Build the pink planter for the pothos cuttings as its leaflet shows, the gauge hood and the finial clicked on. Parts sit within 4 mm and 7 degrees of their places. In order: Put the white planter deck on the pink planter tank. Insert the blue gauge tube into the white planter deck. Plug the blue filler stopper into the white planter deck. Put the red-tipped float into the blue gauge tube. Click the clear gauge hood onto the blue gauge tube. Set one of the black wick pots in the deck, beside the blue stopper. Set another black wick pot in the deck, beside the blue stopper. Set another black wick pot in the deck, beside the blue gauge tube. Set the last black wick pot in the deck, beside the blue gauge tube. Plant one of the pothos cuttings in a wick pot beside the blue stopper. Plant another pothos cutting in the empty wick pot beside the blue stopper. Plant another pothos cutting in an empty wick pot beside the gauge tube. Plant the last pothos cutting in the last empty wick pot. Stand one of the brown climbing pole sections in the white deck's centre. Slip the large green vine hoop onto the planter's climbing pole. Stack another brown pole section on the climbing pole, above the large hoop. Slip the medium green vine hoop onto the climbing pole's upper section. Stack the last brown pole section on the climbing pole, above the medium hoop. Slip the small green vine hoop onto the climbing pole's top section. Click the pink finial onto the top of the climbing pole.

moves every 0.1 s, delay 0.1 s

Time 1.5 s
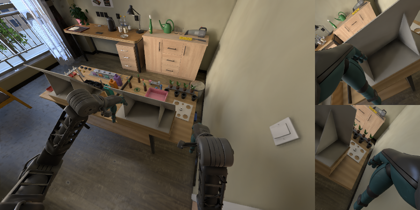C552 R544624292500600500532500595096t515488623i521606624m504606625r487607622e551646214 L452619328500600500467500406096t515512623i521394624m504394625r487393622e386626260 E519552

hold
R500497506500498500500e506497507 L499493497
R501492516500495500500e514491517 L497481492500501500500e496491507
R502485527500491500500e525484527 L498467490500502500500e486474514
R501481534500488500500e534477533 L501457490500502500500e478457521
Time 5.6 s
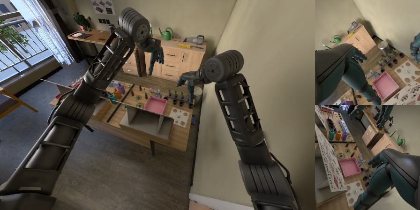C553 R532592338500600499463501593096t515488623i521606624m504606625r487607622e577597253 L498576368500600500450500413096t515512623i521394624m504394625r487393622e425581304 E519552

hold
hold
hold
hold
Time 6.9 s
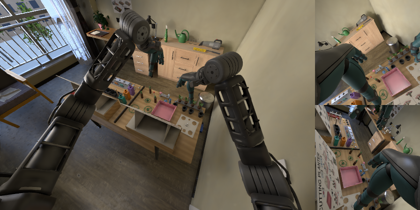C552 R532593343500600499461501592096t515488623i521606624m504606625r487607622e580597259 L498577372500600500453500412096t515512623i521394624m504394625r487393622e426580305 E519552

B558489573
B560485576
B559480577
B558477577
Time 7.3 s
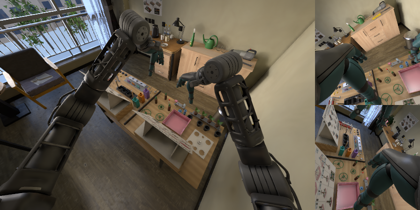C552 R529591347500600499457501590096t515488623i521606624m504606625r487607622e581594270 L494575375500600500456500410096t515512623i521394624m504394625r487393622e424578306 E519552

B555476575
B550474571
B544473566
B538474559
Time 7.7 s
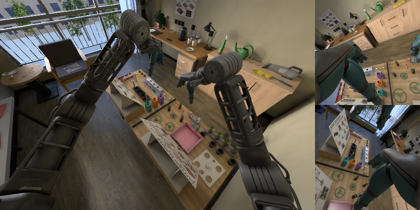C553 R531593345500600499458501591096t515488623i521606624m504606625r487607622e582596267 L496577373500600500456500410096t515512623i521394624m504394625r487393622e426580304 E519552

B531476550
B524480541
B517485531
B510490520
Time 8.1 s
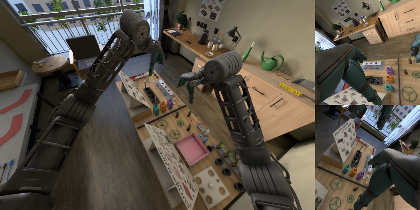C552 R534592342501600499461501592096t515488623i521606624m504606625r487607622e581595258 L500576371501600500452500412096t515512623i521394624m504394625r487393622e428579305 E519552

B505496509
B504497506
B507492514
B514485526
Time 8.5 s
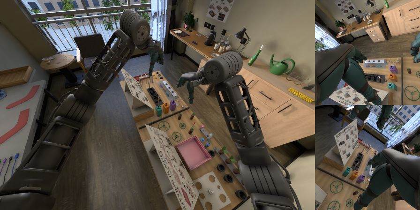C552 R537596338500600499463501593096t515488623i521606624m504606625r487607622e583600254 L504580368500600500450500413096t515512623i521394624m504394625r487393622e431583304 E519552

B521477538
B526470549
B531465558
B533459565
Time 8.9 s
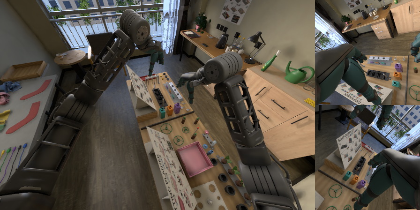C553 R534593344500600499459501591096t515488623i521606624m504606625r487607622e585597265 L499577372500600500455500411096t515512623i521394624m504394625r487393622e429580304 E519552

B533452570
B532448574
B531445576
B528443577
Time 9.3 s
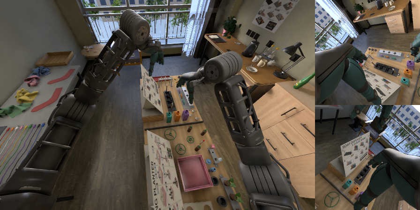C553 R531595341501600499457501590096t515488623i521606624m504606625r487607622e584599262 L496579368500600500456500410096t515512623i521394624m504394625r487393622e427583298 E519552

B524442576
B519444572
B514448567
B511453561
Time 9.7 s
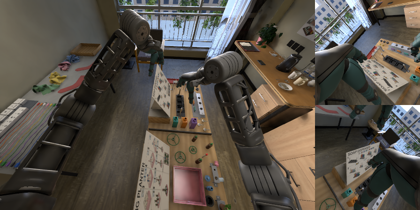C553 R529594343501600499458501591096t515488623i521606624m504606625r487607622e580597263 L494578371501600500456500410096t515512623i521394624m504394625r487393622e424581300 E519552

B507459553
B504466543
B502475532
B501484521
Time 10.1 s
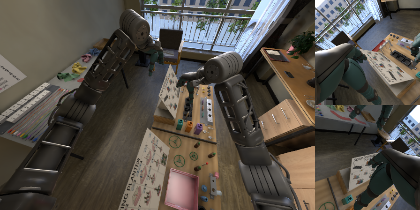C552 R532592340500600499460501592096t515488623i521606624m504606625r487607622e581595258 L498575369500600500453500411096t515512623i521394624m504394625r487393622e427578301 E519552

B501493510
B500495506
B499490513
B500481525
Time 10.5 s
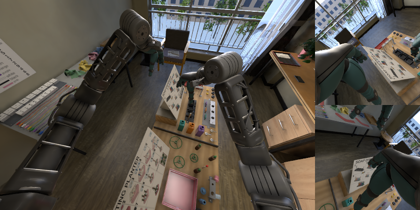C553 R532594337500600499463501593096t515488623i521606624m504606625r487607622e578598252 L499578367500600500451500413096t515512623i521394624m504394625r487393622e425581302 E519552

B501472536
B499463547
B497456556
B495449563
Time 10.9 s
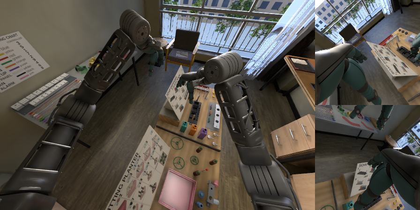C552 R530593339500600499459501591096t515488623i521606624m504606625r487607622e581597257 L496577368500600500454500411096t515512623i521394624m504394625r487393622e425580297 E519552

B492444569
B489441574
B485439577
B481439577
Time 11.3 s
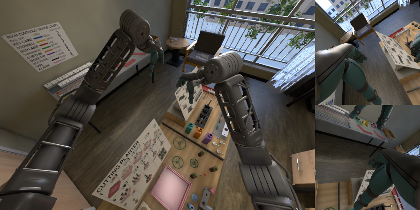C553 R531592338500600499460501592096t515488623i521606624m504606625r487607622e580596255 L496576367500600500454500411096t515512623i521394624m504394625r487393622e426579299 E519552

B478441576
B476445574
B474450570
B473456564
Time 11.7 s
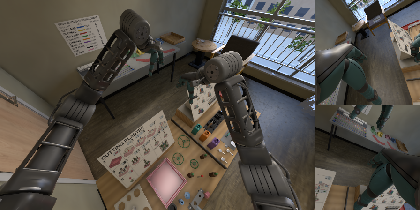C554 R529594333501600499458501591096t515488623i521606624m504606625r487607622e579597251 L494578361500600500455500411096t515512623i521394624m504394625r487393622e423581289 E519552

B475463557
B478470548
B482477538
B486484528
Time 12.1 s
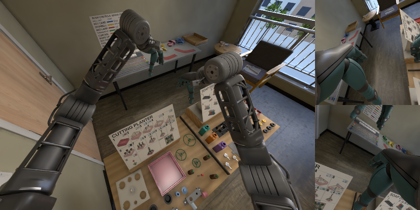C553 R532593338500600499462501593096t515488623i521606624m504606625r487607622e578596253 L498577367500600500451500413096t515512623i521394624m504394625r487393622e425580302 E519552

B492491516
hold
hold
hold
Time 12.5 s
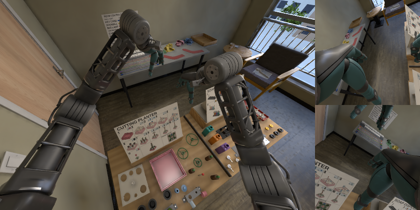C552 R537593340500600499463501593096t515488623i521606624m504606625r487607622e583597256 L503577370500600500451500413096t515512623i521394624m504394625r487393622e430580305 E519552

hold
hold
hold
hold
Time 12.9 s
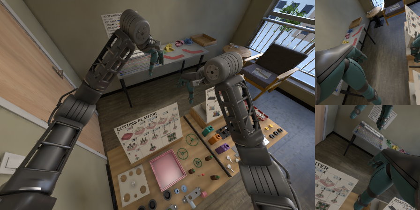C552 R536593340500600499463501593096t515488623i521606624m504606625r487607622e583597256 L503577370500600500451500413096t515512623i521394624m504394625r487393622e430580305 E519552

E488506
E462518
E430532
E408542
E405544
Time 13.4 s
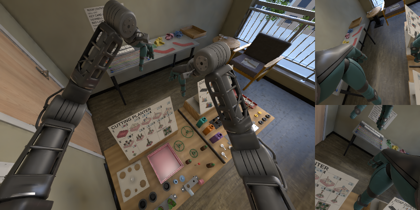C555 R522589342500600499453501588096t515488623i521606624m504606625r487607622e577593263 L485573368500600500461500408096t515512623i521394624m504394625r487393622e420576295 E512556

E424536
hold
hold
hold
